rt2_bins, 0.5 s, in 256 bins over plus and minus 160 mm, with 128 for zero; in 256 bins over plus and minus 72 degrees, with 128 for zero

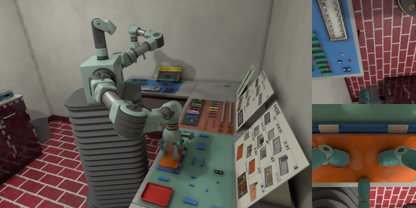R 359 -327 833, 0 0 -100, -80 -60 0, 44, tips 0 -30 132, 26 15 133, -26 15 133. L 164 588 1122, 0 0 -100, 0 -100 0, 142, tips 0 82 147, 71 -41 147, -71 -41 147. Base. Camera 281 -1075 1450, 2 91 -42, 100 -4 -6

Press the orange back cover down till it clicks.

0 128 128 118 128 128 128 176 128 128 128 128 128 128 128 128 128 128 128 128 128 128 128 0 128 128 128 128 128 128 128 128 128 128 128 128
